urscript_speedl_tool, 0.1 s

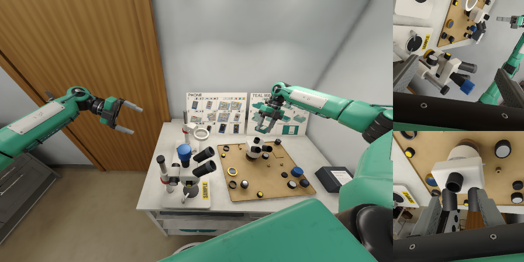R 364 476 530, -24 90 -36, 97 26 0, 53. L -270 358 450, 86 50 -3, 49 -83 25, 110. Base. Camera 684, 0 68 73, 100 0 0

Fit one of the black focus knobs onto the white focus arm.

speedl(in_tool([0.004, 0.178, 0.022, 0.09, -0.36, 0.62]), a=5) # right
rq_move(133) # right
speedl(in_tool([0.000, 0.000, 0.000, 0.00, 0.00, 0.00]), a=5) # left
rq_move(0) # left
set_base([0.000, 0.000, 0.00])
